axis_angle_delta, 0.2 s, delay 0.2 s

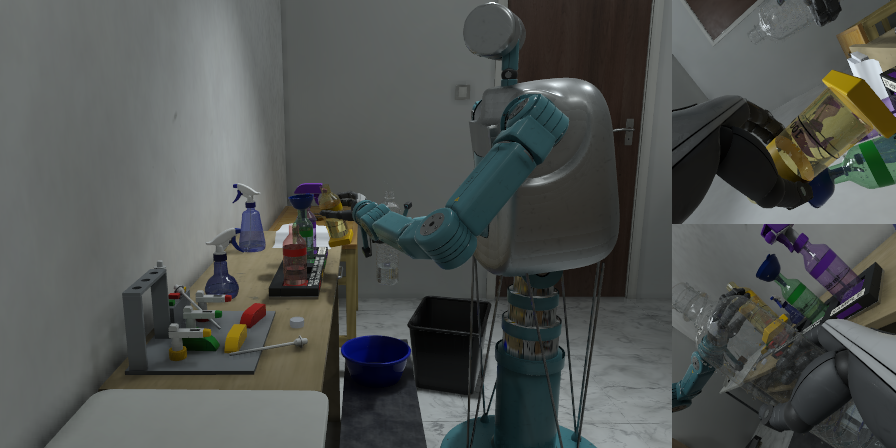R 356 -230 823, -28 96 7, 96 28 -3, 39, tips 13 16 123, 21 75 125, 4 66 128. L 519 -80 939, 88 -46 -7, 42 85 -30, 51, tips 15 -12 124, 22 -78 125, 4 -78 125. Base. Camera 401 1464 1225, 7 -98 -21, -100 -7 -2

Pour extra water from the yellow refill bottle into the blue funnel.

right position: 0.0 0.0 0.0; rotation: -0.92 -0.38 0.00 0.2; gripper: 2.5; thumb: 0.2 2.4 -0.4; index: 0.0 -0.9 -0.1; middle: 0.1 -1.9 -0.7
left position: -0.9 -4.3 1.8; rotation: -0.65 0.66 -0.37 16.9; gripper: 3.6; thumb: 0.0 -1.4 -0.2; index: 0.0 0.8 -0.1; middle: 0.0 0.5 -0.1
